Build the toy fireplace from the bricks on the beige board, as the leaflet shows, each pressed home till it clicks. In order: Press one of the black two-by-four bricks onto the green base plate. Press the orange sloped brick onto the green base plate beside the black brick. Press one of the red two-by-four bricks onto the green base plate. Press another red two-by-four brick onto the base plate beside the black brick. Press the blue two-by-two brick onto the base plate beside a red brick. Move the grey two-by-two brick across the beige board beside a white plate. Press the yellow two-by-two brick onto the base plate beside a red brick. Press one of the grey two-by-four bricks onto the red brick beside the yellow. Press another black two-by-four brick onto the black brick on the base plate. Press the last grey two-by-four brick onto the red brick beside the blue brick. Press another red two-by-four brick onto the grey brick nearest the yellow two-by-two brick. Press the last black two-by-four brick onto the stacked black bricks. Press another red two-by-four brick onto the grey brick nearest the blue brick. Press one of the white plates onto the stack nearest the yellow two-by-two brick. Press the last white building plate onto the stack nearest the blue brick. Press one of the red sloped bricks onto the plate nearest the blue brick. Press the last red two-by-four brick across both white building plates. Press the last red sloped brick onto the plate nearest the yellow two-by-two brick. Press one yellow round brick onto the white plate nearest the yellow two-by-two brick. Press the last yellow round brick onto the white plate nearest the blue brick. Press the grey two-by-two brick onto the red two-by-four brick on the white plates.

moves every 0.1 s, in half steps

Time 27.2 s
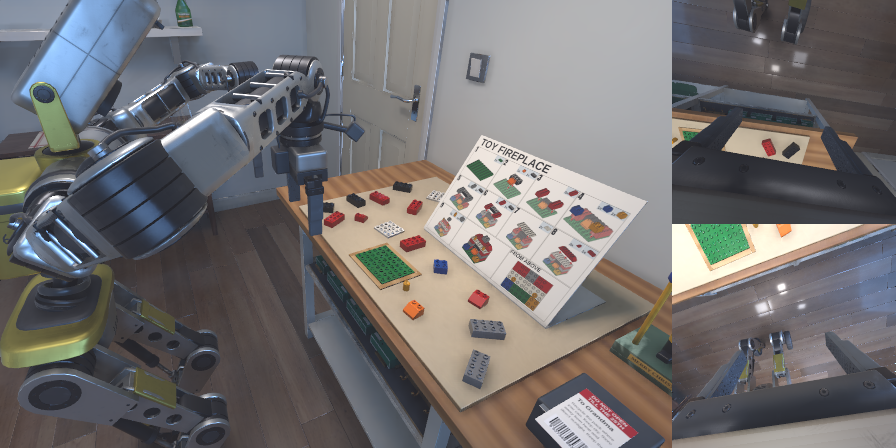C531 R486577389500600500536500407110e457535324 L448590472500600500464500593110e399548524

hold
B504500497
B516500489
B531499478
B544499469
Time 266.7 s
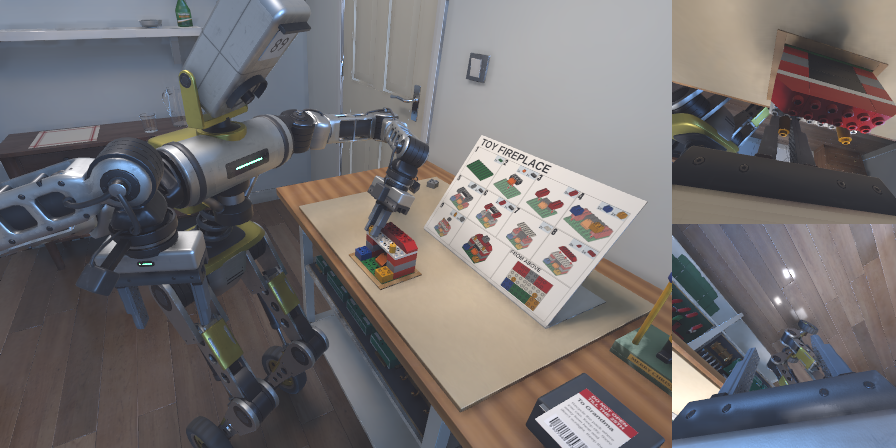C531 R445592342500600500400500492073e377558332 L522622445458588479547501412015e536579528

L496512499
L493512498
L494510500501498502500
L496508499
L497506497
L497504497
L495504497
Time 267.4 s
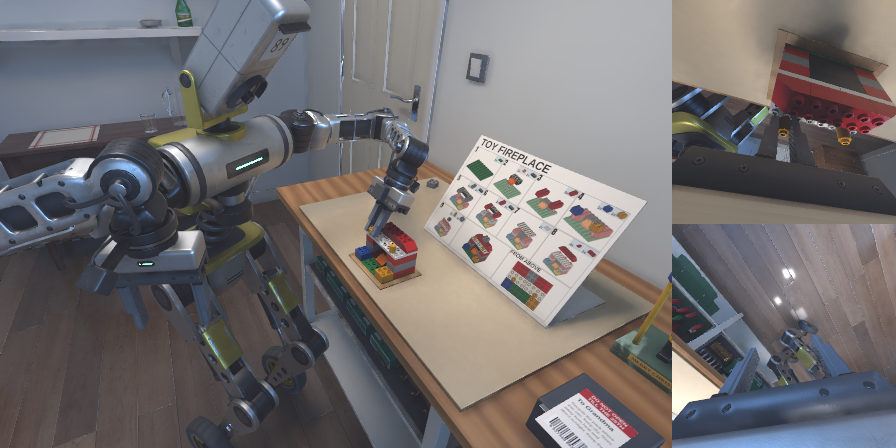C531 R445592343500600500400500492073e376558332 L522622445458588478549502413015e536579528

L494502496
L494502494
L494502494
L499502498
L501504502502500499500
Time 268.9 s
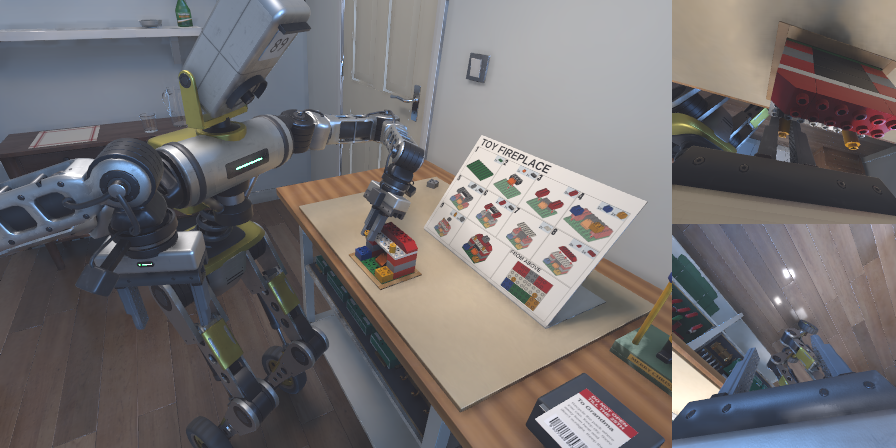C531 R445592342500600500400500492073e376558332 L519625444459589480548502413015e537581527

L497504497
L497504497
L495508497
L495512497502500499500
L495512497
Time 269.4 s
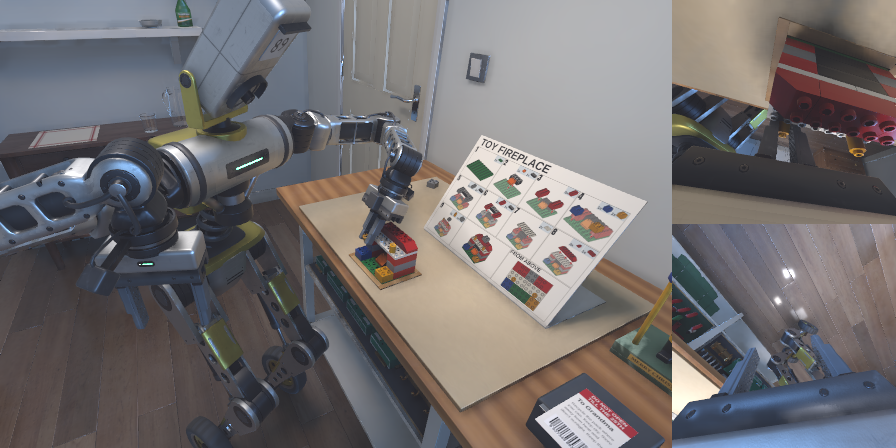C531 R445592342500600500400500492073e377558332 L518627443459589480548503413015e537581526

L495512497
L493512498
L493512498
L495512497
L495512497
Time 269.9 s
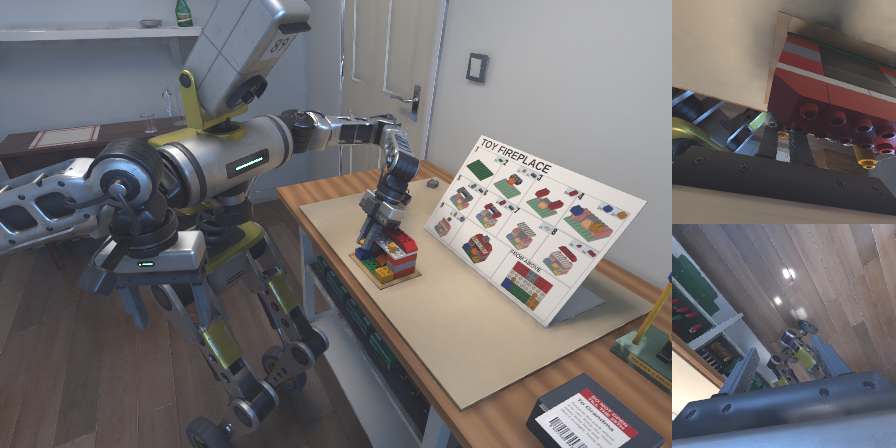C531 R445592342500600500400500492073e376558332 L517631442459589480548503413015e537583525

L495512497
L495514497502500499500
L495514497
L495512497
L493512498
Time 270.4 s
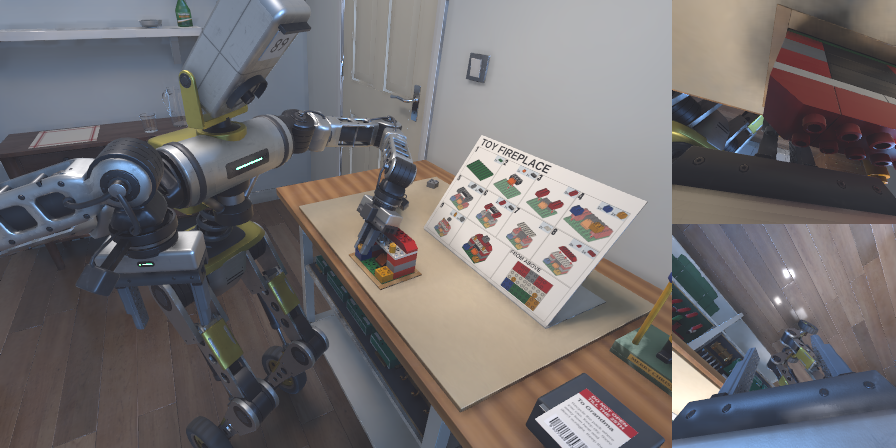C531 R445592342500600500400500492073e376558332 L515634441459589481548503413015e538584524

L493514498
L493516498501500502500
L491516499503500501500
L493514498
L494514500503500501500
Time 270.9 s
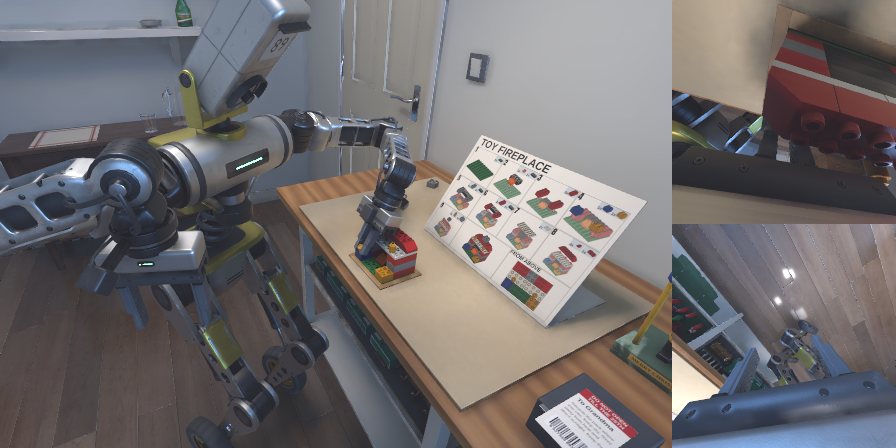C531 R445592343500600500400500492073e376558332 L515634441460590483548505413015e538584523

L494512500503500501500
L492512502504502501500
R500500500 L500500500500500500500
hold
hold
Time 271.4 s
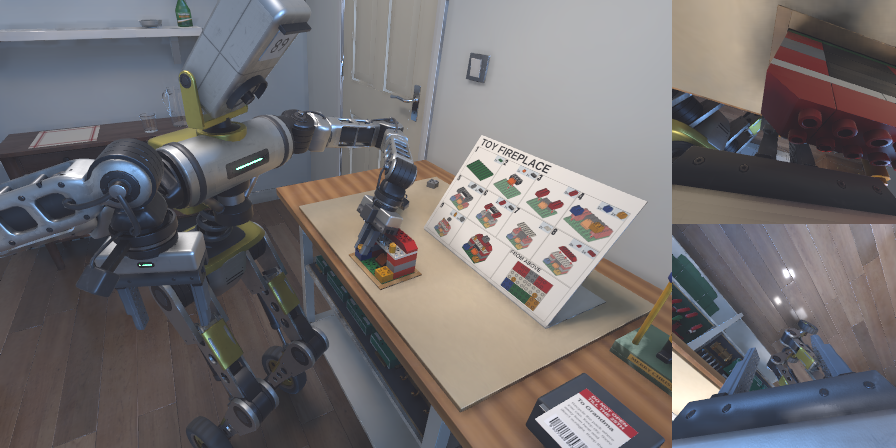C531 R445592342500600500400500492073e376559332 L515634441460590484548506413015e539584523

hold
hold
L499482498495496497500
L499462492490496495500
L504444473491504497500
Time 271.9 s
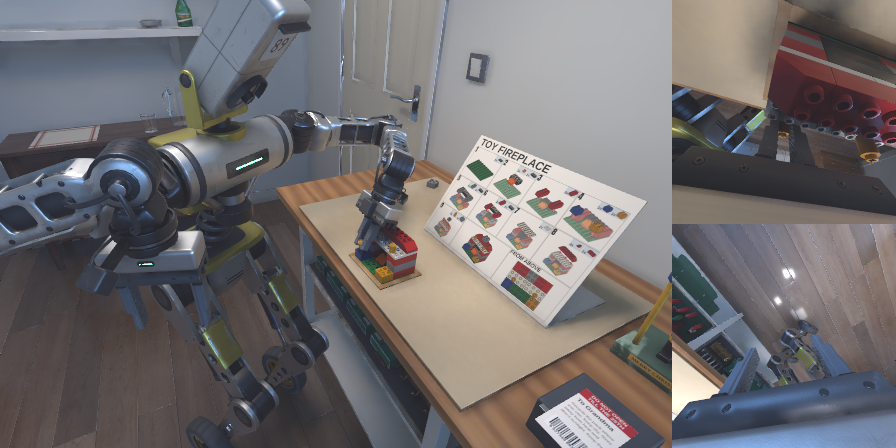C531 R445592343500600500400500492073e376558332 L515628440462590479550501413015e538583524

L514440451496512499500
L535458419498510501500
L554480394499504503500
L562494381499500503500
L563504383
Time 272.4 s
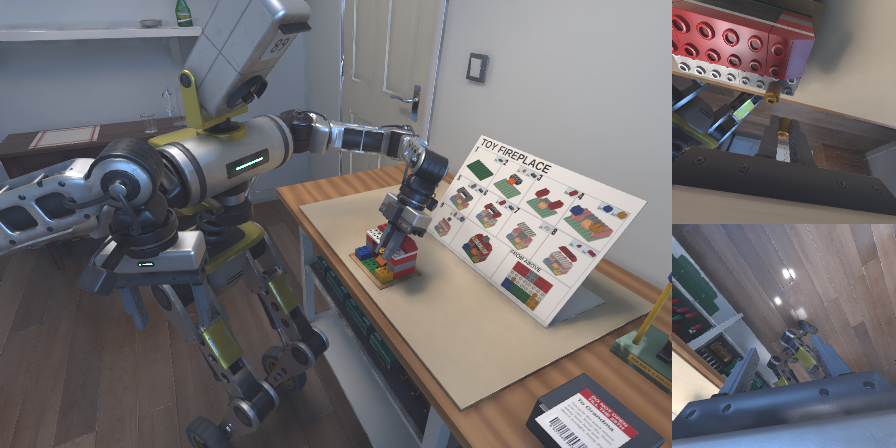C531 R445592342500600500400500492073e376558332 L527620415459589480544501410015e546584500

L564530406
L564558433
L553574468498498501500
L536570495
L521548506
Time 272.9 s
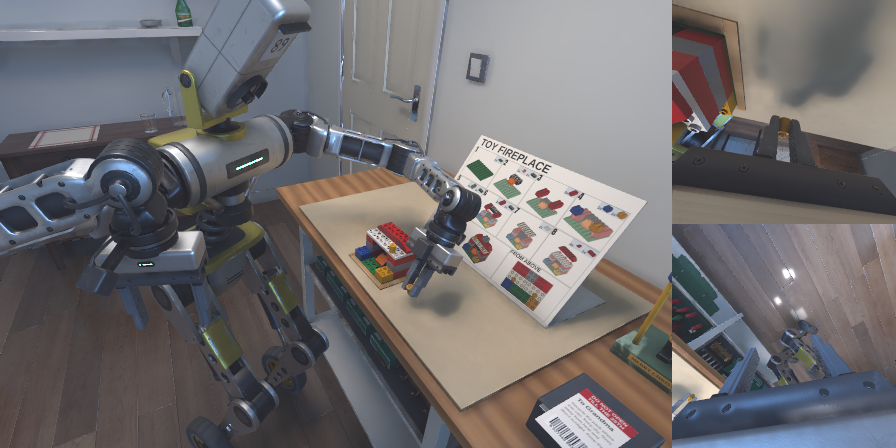C531 R445592343500600500400500492073e376558332 L540635404459589479545500411015e546589485

L508522504
hold
L500502500
hold
hold
L503510501494500513500
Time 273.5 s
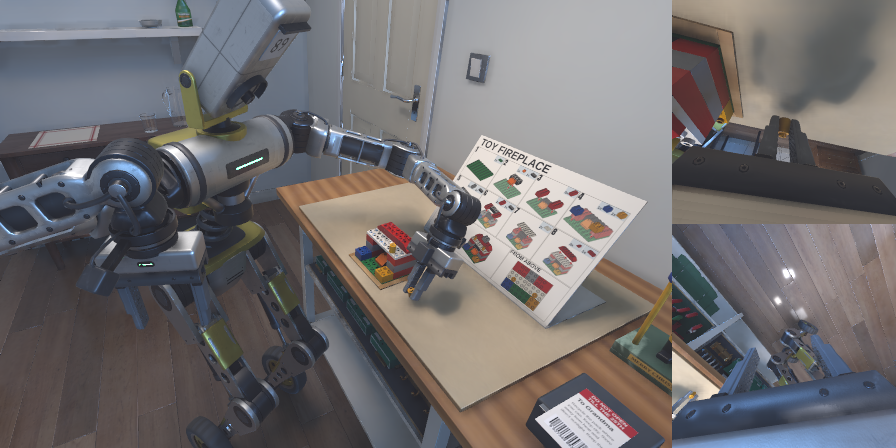C531 R445592342500600500400500492073e376558332 L541637404458588479545500411015e546590485

L503520501487500525500
L503520503490500520500
L500514500495500510500
L499508498
L499506498501500502516
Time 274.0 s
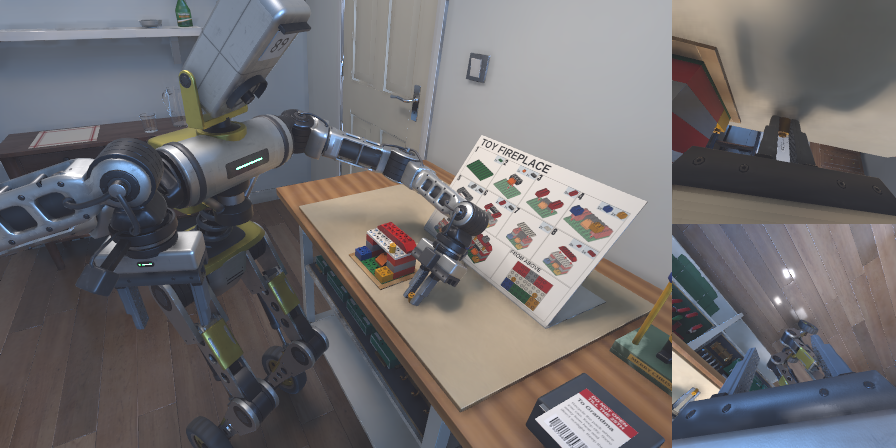C531 R445592343500600500400500492073e376558332 L541640404447581473545500411015e545595486

L500504500500500500500
L500504500
hold
L500502500503500495500
L501494502515500474500
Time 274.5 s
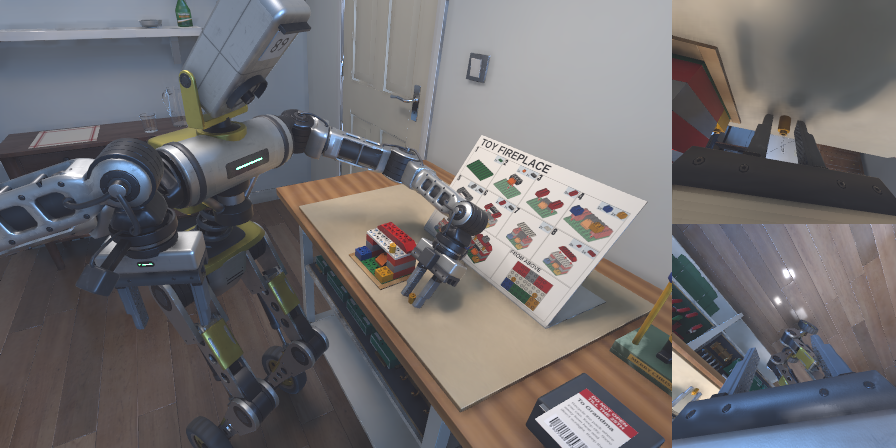C531 R445592343500600500400500492073e376558332 L541641404450583475545500411031e545594486

L503486501526500450500
L502486499533500433500
L500494500535500432500
L502498499524500450500
L502498499511500475500
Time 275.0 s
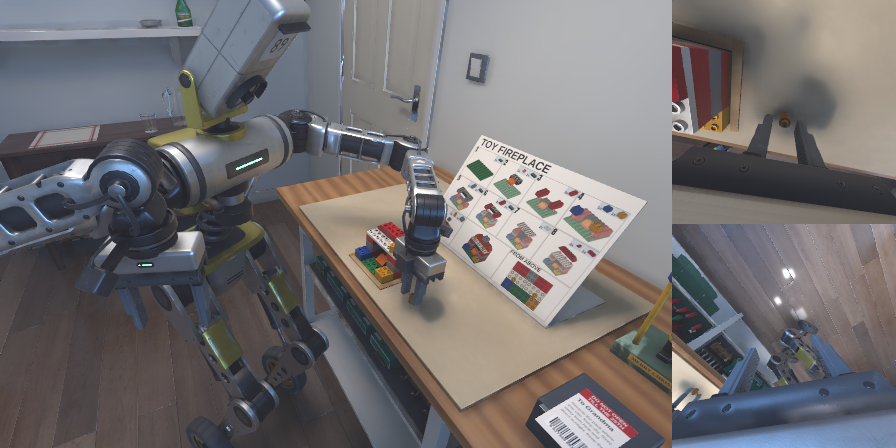C531 R445592342500600500400500492073e376558332 L541638404498600499545500411031e547584478

L500500500504500492500
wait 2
L500500500500500500500
hold
L503504503
L506506504
